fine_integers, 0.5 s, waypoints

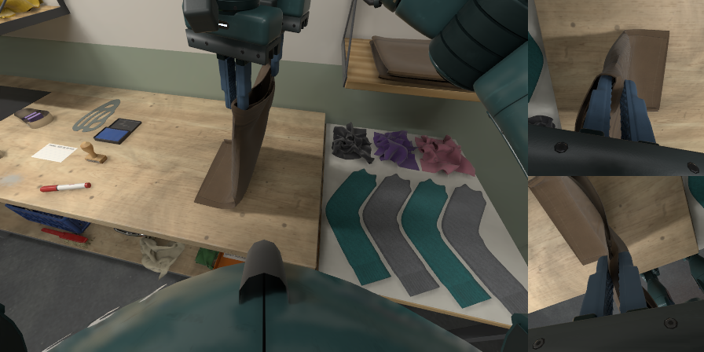R 549 -13 1005, 3 3 -100, -41 -91 -4, 8. L 418 42 1008, 2 5 -100, 42 90 5, 11. Base. Head 0 49. Camera 107 0 1183, 66 0 -75, 0 -100 0
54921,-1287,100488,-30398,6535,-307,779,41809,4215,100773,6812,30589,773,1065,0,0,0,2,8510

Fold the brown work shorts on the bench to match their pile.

54036,-2589,107935,-29095,8748,-612,614,41948,5038,108173,9108,29678,1896,551,0,0,1,21,8505
